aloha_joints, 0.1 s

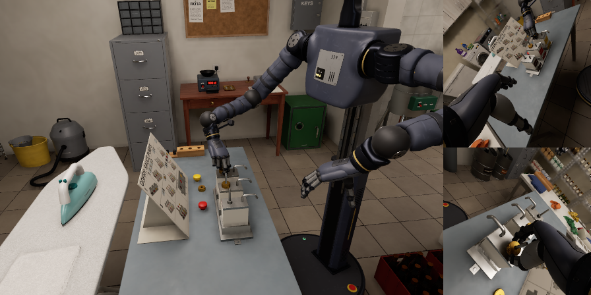R joints 29 26 -36 78 -109 76 110, 499 -136 150, 0 0 -100, -1 100 0, 28, tips 15 26 124, 24 68 126, 6 68 125, -10 40 64, -21 39 58. L joints 74 91 -91 109 114 -46 -51, 419 381 327, 0 0 -100, -57 82 0, 96, tips 15 12 123, 21 -106 124, 4 -106 125, -13 -107 122, -28 -104 102. Torso joints 934. Base. Camera 934 838 807, -36 -81 -46, -91 41 -2
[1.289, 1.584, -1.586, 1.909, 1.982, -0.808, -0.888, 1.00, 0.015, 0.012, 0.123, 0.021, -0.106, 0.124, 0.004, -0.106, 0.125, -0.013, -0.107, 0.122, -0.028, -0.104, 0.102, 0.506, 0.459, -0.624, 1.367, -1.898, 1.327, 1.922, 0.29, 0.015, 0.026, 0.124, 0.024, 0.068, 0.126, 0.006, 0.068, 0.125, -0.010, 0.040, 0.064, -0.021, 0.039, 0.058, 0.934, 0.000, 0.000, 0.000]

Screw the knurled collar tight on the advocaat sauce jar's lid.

[1.289, 1.586, -1.586, 1.912, 1.981, -0.808, -0.887, 1.00, 0.015, 0.012, 0.123, 0.021, -0.106, 0.124, 0.004, -0.106, 0.125, -0.013, -0.107, 0.122, -0.028, -0.104, 0.102, 0.452, 0.477, -0.597, 1.443, -1.957, 1.254, 2.078, 0.12, 0.016, 0.042, 0.120, 0.023, 0.059, 0.123, 0.006, 0.062, 0.123, -0.010, 0.040, 0.061, -0.020, 0.040, 0.055, 0.934, 0.000, 0.000, 0.000]
